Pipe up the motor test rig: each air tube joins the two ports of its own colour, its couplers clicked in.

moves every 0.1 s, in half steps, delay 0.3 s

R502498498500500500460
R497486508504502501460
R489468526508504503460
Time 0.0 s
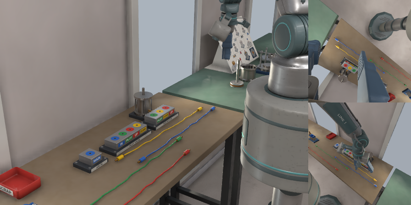C523 R572622658500600500476500403090e590484600

R478444547515520508460
R469428565518540512468
R468424571516558516500
R471434565511568519500
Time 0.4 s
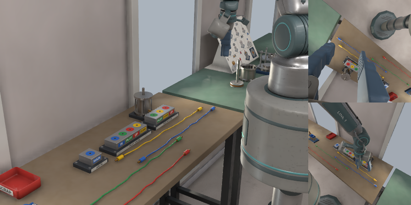C523 R570616663498600505471504404046e591482598

R477446554507572521500
R480454545503572520500
R481460539501572520500
R483464537499572522500
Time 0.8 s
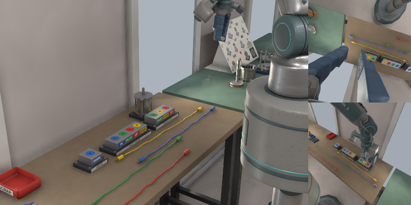C523 R563603677491598516432505427032e591481595

R485466534497570523500
R486468532495570523500
R484472531493570523500
R486474530493570523500
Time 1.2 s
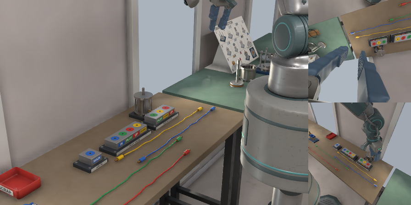C523 R559596685486597520405493470032e592481596

R486476530491570525500
R486476530491570525500
R486480530491564523500
R486482530493554519500
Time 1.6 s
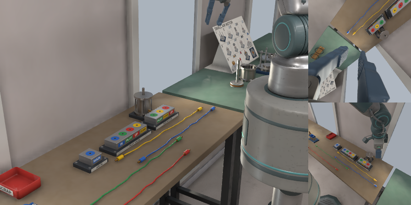C523 R556591692481595523405476519032e592482598

R487488526494538515500
R491490521497524510500
R496494513499512506500
hold
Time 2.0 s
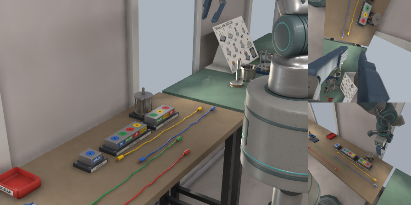C523 R553588698477594525423467555032e591484601

R502496498
hold
hold
hold
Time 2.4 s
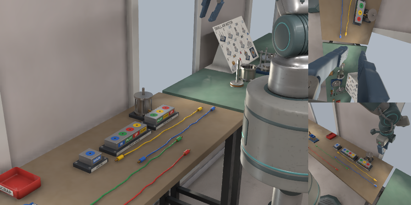C523 R552588700476594525427465559032e591485602

hold
R501496496
R503494494
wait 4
R502498498
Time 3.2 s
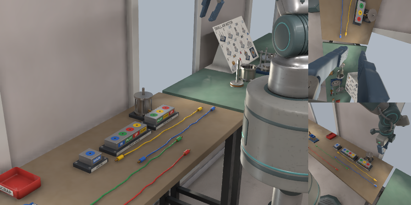C523 R552587700476594526427465559032e591484601

R501502496
R501510496e498516502
R501518496e498526502
R502526498e498534502
R502528498e498536502
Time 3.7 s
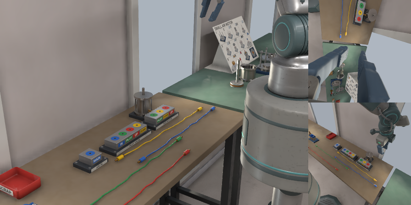C523 R552588700476594526427465559032e591485602

R504536497e498542502
R503542495e499546504
R501548496e497548506
R501552496e497550508
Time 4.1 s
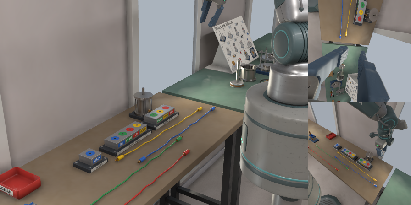C523 R552595700476594525427465559032e591492602

R502550498e497550506
R502544498e499548504
R501538496e498546502
R501538496e498546502
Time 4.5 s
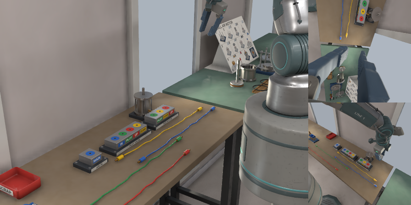C523 R552606700476594526427465559032e591502602

R501540496e498546502
R502544498e499548504
R502544498e499548504
R504542497e499548504
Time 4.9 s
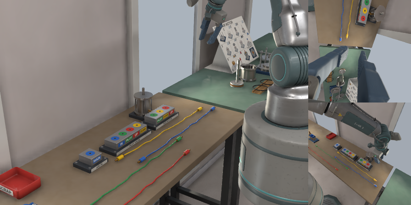C523 R552615700476594526427465559032e591510602

R504538497e498546502
R501540496e498546502
R501542496e498546502
R502542498e498546502
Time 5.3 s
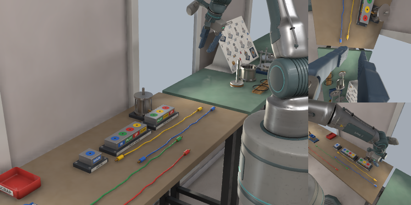C523 R552624700476594525427465559032e591520602

R502538498e498546502
R502542498e499548504
R501542496e498548502
R502542498e498548502
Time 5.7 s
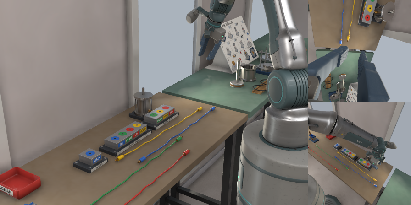C523 R552633700476594526427465559032e591529602

R502542498e498548502
R502542498e499548504
R502542498e498546502
R502542498e499546504
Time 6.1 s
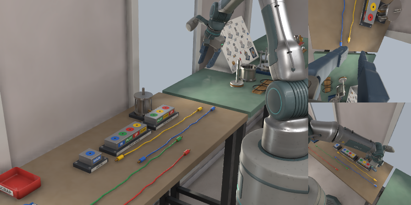C523 R552642700476594526427465559032e591538602

R501542496e498546502
R501542496e498548502
R502542498e498548502
R502540498e498548502
